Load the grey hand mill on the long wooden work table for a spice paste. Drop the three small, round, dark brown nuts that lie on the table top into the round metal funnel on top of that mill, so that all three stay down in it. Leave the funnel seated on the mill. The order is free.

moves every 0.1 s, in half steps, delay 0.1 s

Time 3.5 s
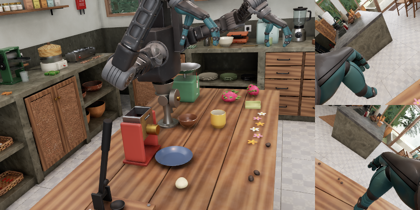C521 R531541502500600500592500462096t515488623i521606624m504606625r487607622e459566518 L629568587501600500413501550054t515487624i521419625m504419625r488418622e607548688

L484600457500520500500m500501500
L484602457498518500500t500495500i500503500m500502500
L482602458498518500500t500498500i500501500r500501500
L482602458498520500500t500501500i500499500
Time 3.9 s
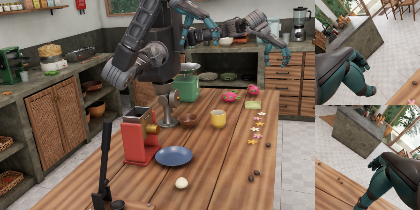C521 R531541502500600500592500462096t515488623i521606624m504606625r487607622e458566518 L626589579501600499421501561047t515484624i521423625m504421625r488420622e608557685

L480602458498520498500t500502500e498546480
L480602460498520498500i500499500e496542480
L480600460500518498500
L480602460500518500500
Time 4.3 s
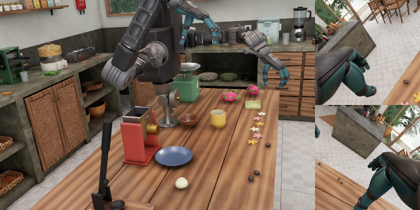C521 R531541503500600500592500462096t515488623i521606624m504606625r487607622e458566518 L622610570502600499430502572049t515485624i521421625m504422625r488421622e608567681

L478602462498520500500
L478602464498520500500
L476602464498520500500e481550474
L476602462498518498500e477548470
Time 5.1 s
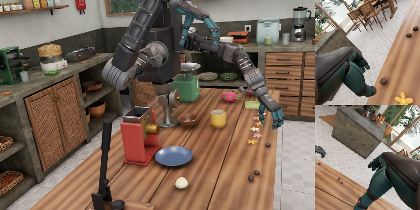C521 R531541503500600500592500462096t515488623i521606624m504606625r487607622e458566518 L613652555502600497452503588049t515485624i521421625m504422625r488421622e599589669

L489562487498512500500
L495544492
L498526496500504500500
hold
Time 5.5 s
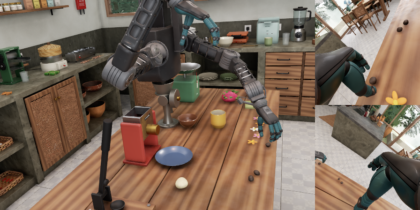C521 R531541502500600500592500462096t515488623i521606624m504606625r487607622e459566518 L610663552501600496458504591049t515485624i521421625m504422625r488421622e594598666

hold
hold
L502500502t500495500i500505500m500505500r500505500
L504504500
L506506497t500495500i500505500m500505500r500505500
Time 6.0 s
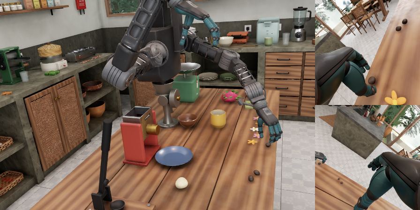C521 R531541502500600500592500462096t515488623i521606624m504606625r487607622e459566518 L610664552501600497460504591044t515483625i521424625m504424625r488423622e593599665

L506508497t500499500i500501500m500501500r500504500
L504508498t500495499i500503499m500502499
L504510500t500501500i500501500m500501500
L504512498t500496500i500503500m500502500
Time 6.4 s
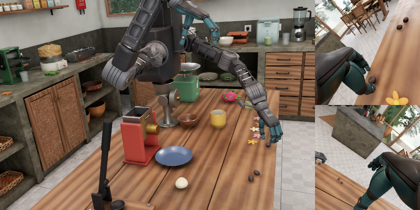C521 R531541502500600500592500462096t515488623i521606624m504606625r487607622e459566518 L611666552501600497459504591036t515478624i521428625m504428625r488428622e593599665

L502512500500500498500t500496500
L502512500t500497500i500501500
L500510500t500501500i500499500m500499500
L500510500m500499500
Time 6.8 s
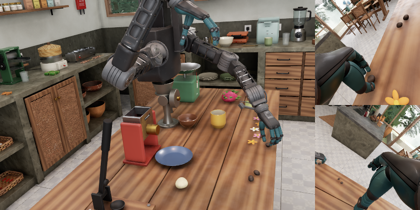C521 R531541502500600500592500462096t515488623i521606624m504606625r487607622e459566518 L612668552502600497459504591031t515476624i521430625m504429625r488428622e592600664

L498510498
L500512500
L500512500
L500512500
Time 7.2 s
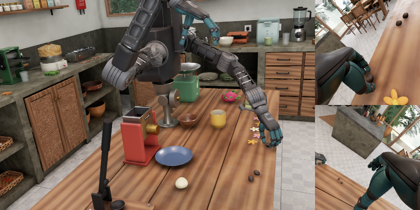C521 R531541502500600500592500462096t515488623i521606624m504606625r487607622e459566518 L612671551502600496460504591034t515478624i521429625m504428625r488428622e591601663

L500510500
L500510500
L500500500
hold
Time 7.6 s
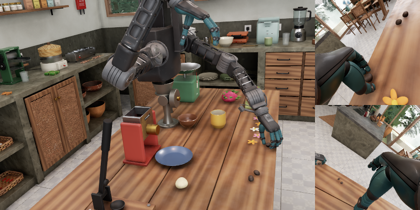C521 R531541502500600500592500462096t515488623i521606624m504606625r487607622e459566518 L612672551502600496460504591035t515478624i521429625m504428625r488428622e590602663

hold
hold
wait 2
L502500500t500493500i500507500m500507500r500507500
L504500500t500488500i500511500m500512500r500512500
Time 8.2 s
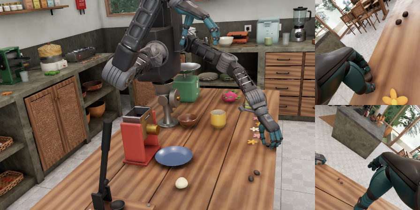C521 R531541502500600500592500462096t515488623i521606624m504606625r487607622e459566518 L612672551502600497459504591034t515478624i521429625m504428625r488428622e590602663

Lt500488500i500511500m500512500r500511500
Lt500496499i500502499m500501499r500505500
Lt500495498i500501499m500498499r500502500
L500500500t500492498i500503499m500501499r500502500
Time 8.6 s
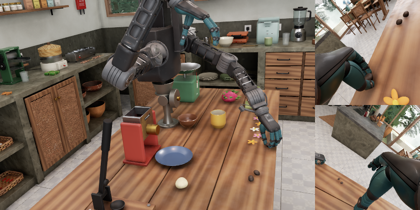C521 R531541502500600500592500462096t515488623i521606624m504606625r487607622e459566518 L612672551502600497459504591018t515470625i521437625m504437625r488440622e590602663

L500490500t500493499i500506499m500503500r500504500
L500476500
L498460500500504500500
L492446503500510500500
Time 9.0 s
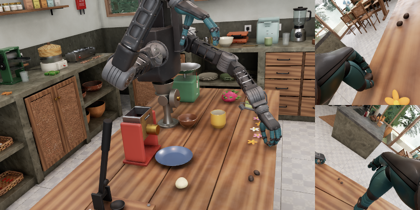C521 R531541502500600500592500462096t515488623i521606624m504606625r487607622e459566518 L612669551502600496460504591017t515469625i521437625m504438625r488444622e591601663

L477430510500522502500t501494498
L460420520502530502500
L440420528502534502500e538464541
L427422531502536502500
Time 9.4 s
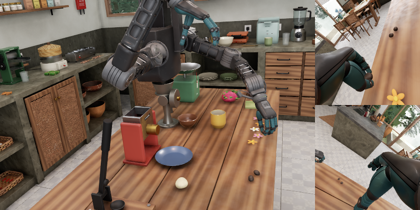C521 R531541502500600500592500462096t515488623i521606624m504606625r487607622e459566518 L606654554501600497475503597015t515468624i521438625m504438625r488444622e596597669

L421428534502538502500
L417432536502538502500
L415436536504538502500
L413436535504538500500
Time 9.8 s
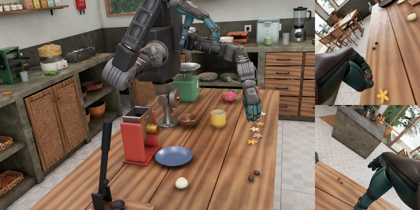C521 R531541502500600500592500462096t515488623i521606624m504606625r487607622e459567518 L590640562500600498500502600015t515468624i521438625m504438625r488444622e603591676

L411438533502538500500e511474509
L409440533502538502500e508472503
L411440533502536502500
L411440531502536502500
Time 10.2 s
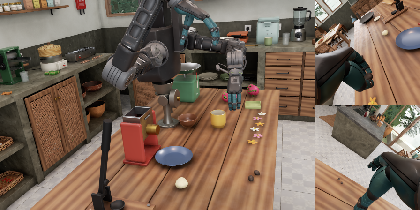C521 R531541503500600500592500462096t515488623i521606624m504606625r487607622e459566518 L573627569500600499526501596015t515468624i521438625m504438625r488444622e605586679

L409440531502538500500
L409440531504538500500
L408442529504538500500t502494499m500502499
L408442527502536500500e489474469
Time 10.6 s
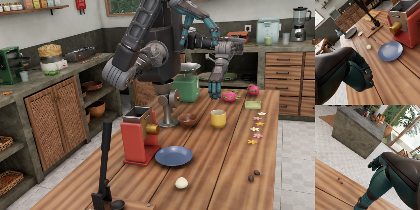C521 R531541502500600500592500462096t515488623i521606624m504606625r487607622e459566518 L554615576501600501551499586015t515468624i521438625m504438625r488444622e605581677

L410442527502536500500e487474467
L410440525502536500500e487458467
L418446522502534500500e487438467
L429454517502528500500e485424473
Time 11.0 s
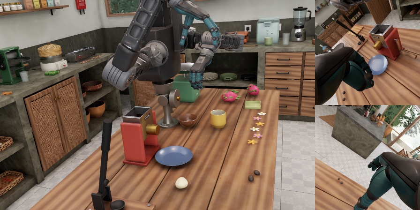C521 R531541502500600500592500462096t515488623i521606624m504606625r487607622e459566518 L536603581502600502571498571015t516468624i521438625m504439625r488444622e602575670

L451468513502520500500e488442483
L471482507500512502500e491468489
L488492501e498486498
hold
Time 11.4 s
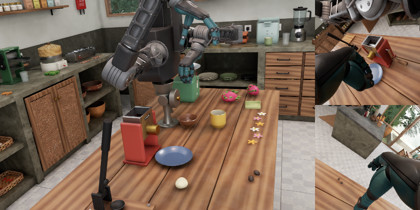C521 R531541502500600500592500462096t515488623i521606624m504606625r487607622e459566518 L527598584503600502579497561015t516468624i521438625m504439625r488444622e600563666

hold
L500502500
hold
B500500497
B501500493
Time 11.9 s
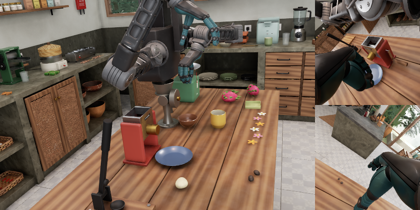C521 R531541502500600500592500462096t515488623i521606624m504606625r487607622e459566518 L526598583502600502579497561015t516468624i521438625m504439625r488444622e600563666

B503500487
B504500481
B505500475
B506500469
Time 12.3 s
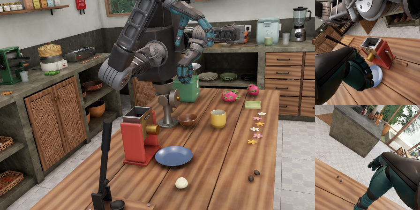C521 R527541501500600500591500459096t515488623i521606624m504606625r487607622e455566519 L525598582502600502581497558015t516468624i521438625m504439625r488444622e601563663

B507501464
B508501459
B510501454
B512501448
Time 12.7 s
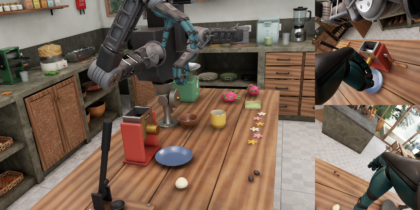C521 R512541498500600500586500448096t515488623i521606624m504606625r487607622e444567523 L519598579502600502587497549015t516468624i521438625m504439625r488444622e604563652

B513502443
B514503439
B516504436
B518506432
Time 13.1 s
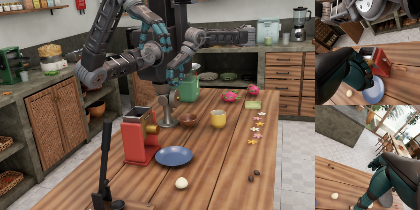C521 R491541496500600500576500435096t515488623i521606624m504606625r487607622e429567532 L512598575502600501594497534015t516468624i521438625m504439625r488444622e607563634

B519507428
B520508424
B521510420
B522512418
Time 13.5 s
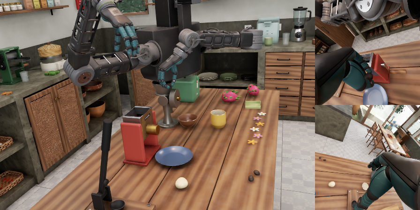C521 R470541499500600500563500423096t515488623i521606624m504606625r487607622e414567547 L504598573503600501599497516015t516468624i521438625m504439625r488444622e608563611

L502500502 B523514416
B523516414
B523519411
B522521410
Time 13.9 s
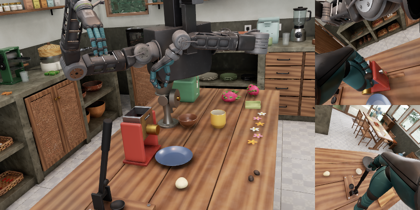C521 R443541512500600500540500408096t515488623i521606624m504606625r487607622e402567569 L495598574503600500599497489015t516468624i521438625m504439625r488444622e607563586

B522522409
B521524408
B519526408
B517527408
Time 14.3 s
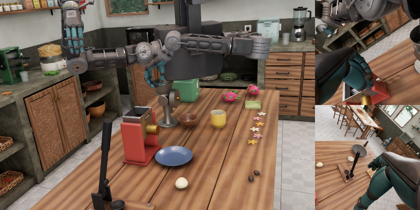C521 R425541530500600500518500402096t515488623i521606624m504606625r487607622e398567599 L490598578503600499594497467015t516468624i521438625m504439625r488444622e600563562

B516527409
B513528409
B511528410
B509528412
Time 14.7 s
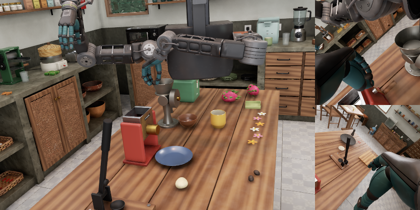C521 R411541561500600500489500401096t515488623i521606624m504606625r487607622e404567631 L488598588502600499581497441015t516468624i521438625m504439625r488444622e590563543

B507527414
B505526416
B503525418
Lt500494498i499504499 B501524421
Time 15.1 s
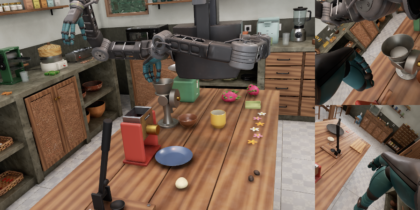C521 R408541593500600500465500406096t515488623i521606624m504606625r487607622e418567662 L489598601502600498564497423015t516468624i521438625m504439625r488444622e576563532

B500522425
B499520428
B498518432
B498516435
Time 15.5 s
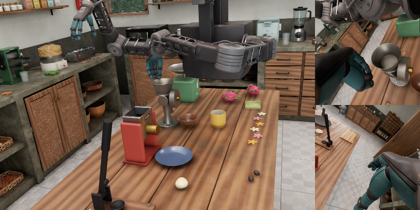C521 R411541623500600500446500416096t515488623i521606624m504606625r487607622e436567689 L492598613502600498546497411015t515468624i521438625m504439625r488444622e563563527

B497515440
B497513445
B497511450
B497509454
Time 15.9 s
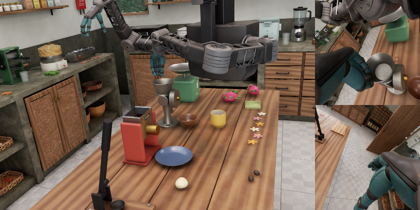C521 R418541647500600500433500426096t515488623i521606624m504606625r487607622e455567708 L496598624501600498531497405015t515468624i521438625m504439625r488444622e551563527

B497508459
B497507465
B497505470
B498504476
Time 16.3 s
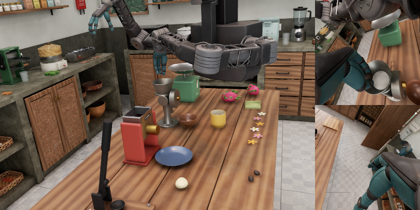C521 R424541663500600500425500434096t515488623i521606624m504606625r487607622e469567720 L499598632501600497520497402015t515468624i521438625m504439625r488444622e542563529

B499503481
B499502488
B499501493
hold
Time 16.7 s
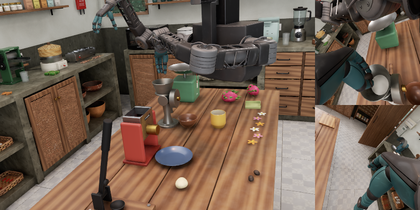C521 R427541669500600500422500437096t515488623i521606624m504606625r487607622e476567726 L501598635501600497516497401015t515468624i521438625m504439625r488444622e538563531

hold
hold
L495506507e498494504
L489512515e493488515
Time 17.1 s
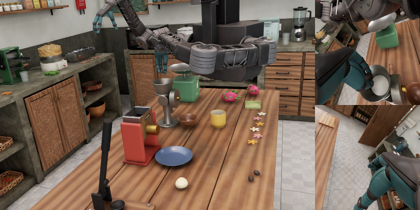C521 R428541670500600500422500438096t515488623i521606624m504606625r487607622e476566726 L501598635501600498515497401015t515468624i521438625m504439625r488444622e538563531

L490526517e495482513
L491538513e497480510
L496550504e498496504
L498552502e498514500
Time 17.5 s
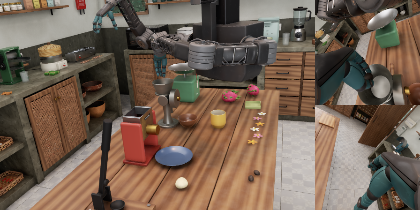C521 R428541670500600500422500438096t515488623i521606624m504606625r487607622e476566726 L499604638501600497515497401015t515468624i521438625m504439625r488444622e537560533

L500548500e500520496
L500536500
L500520500
L500506500
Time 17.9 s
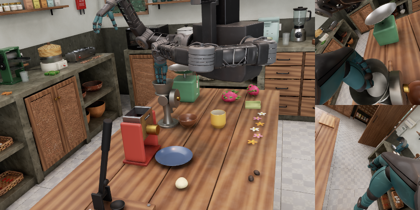C521 R428541670500600500422500438096t515488623i521606624m504606625r487607622e476566726 L499613638501600497515497401015t515468624i521438625m504439625r488444622e537563533

hold
L500500500
Lt500496499i500503499
L500504500t500499500i500501500m500501500
Lt500501500i500499500m500499500r500499500
L500490500t500503500i500497500m500496500r500496500
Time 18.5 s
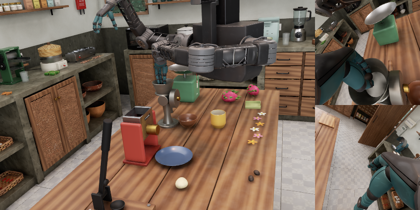C521 R428541670500600500422500438096t515488623i521606624m504606625r487607622e476566726 L499613638501600497515497401016t515469624i521437625m504439625r488444622e537563533

L500472500t500505500i500495500m500494500r500494500
L500456498t500516500i500485500m500485500r500482500
L499450494t500514500m500486500e506460499
L496450474e517450484
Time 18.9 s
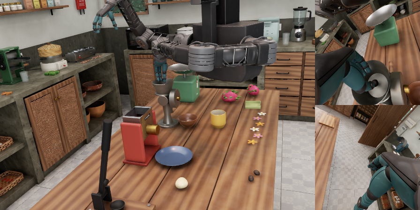C521 R428541670500600500422500438096t515488623i521606624m504606625r487607622e476566726 L499609638501600497515497401030t515476624i521430626m504431625r488436622e537561533

L495458448t500503500r500493500e527464465
L500474416500498500500
L506490395
L515502384500498500500
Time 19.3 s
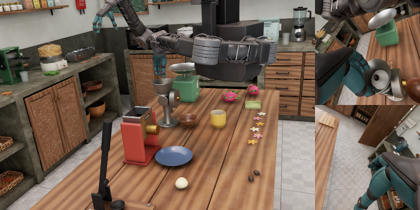C521 R428541670500600500422500438096t515488623i521606624m504606625r487607622e476567726 L498600628500600498516498401049t515485624i521421625m504421625r488422622e542555526

L523510383
L529518387
L535524388500498498500
L540526392
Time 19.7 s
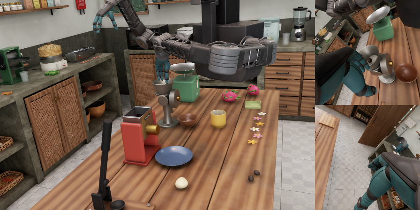C521 R428541670500600500422500438096t515488623i521606624m504606625r487607622e476566726 L501601608500600498517498401049t515485624i521421625m504421625r488421622e556561509

L542528393
L544532395500498500500e597528448
L548534397e600524456
L551536399e603520464
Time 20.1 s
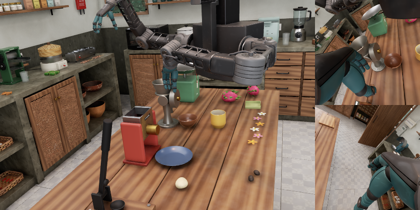C521 R428541670500600500422500438096t515488623i521606624m504606625r487607622e476566726 L509606585500600498518499402049t515485624i521421625m504421625r488421622e575568496

L553538400e606522472
L555540402500498498500e607522480
L557540404e609518485
L559542406e606516494
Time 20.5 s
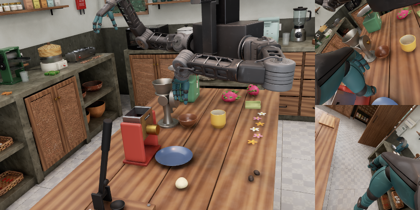C521 R428541670500600500422500438096t515488623i521606624m504606625r487607622e476567726 L520615562500600499519499402049t515485624i521421625m504421625r488421622e597573489

L559542408498498500500e599512503
L560544410e595508509
L562546412500498500500e592504513
L564546411
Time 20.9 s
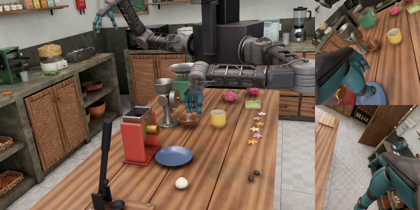C521 R428541670500600500422500438096t515488623i521606624m504606625r487607622e476567726 L532624542500600499520499402049t515485624i521421625m504421625r488421622e618575489

L564548413
L564550415500498498500
L564552415
L568554417
